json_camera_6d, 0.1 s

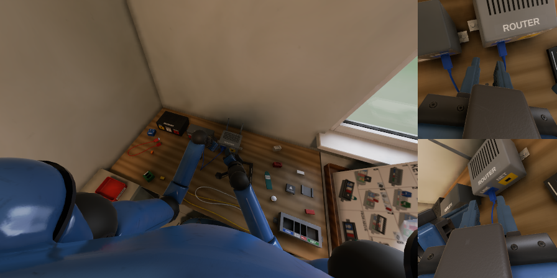R 115 81 764, -3 -39 92, 68 67 31, 31. L 36 44 835, 35 22 91, 72 56 -41, 26. Base. Camera 789, 0 -59 -81
{"right": {"position": [0.115, 0.081, 0.764], "rotation": [0.736, -0.632, -0.243, 0.677, 0.669, 0.307], "gripper": 0.031}, "left": {"position": [0.036, 0.044, 0.835], "rotation": [0.601, -0.798, -0.037, 0.720, 0.561, -0.408], "gripper": 0.026}, "base": [0.000, 0.000, 0.000]}

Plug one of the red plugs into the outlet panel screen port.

{"right": {"position": [0.115, 0.080, 0.764], "rotation": [0.735, -0.632, -0.244, 0.677, 0.669, 0.306], "gripper": 0.031}, "left": {"position": [0.036, 0.043, 0.836], "rotation": [0.600, -0.799, -0.036, 0.721, 0.560, -0.408], "gripper": 0.026}, "base": [0.001, 0.005, 0.011]}
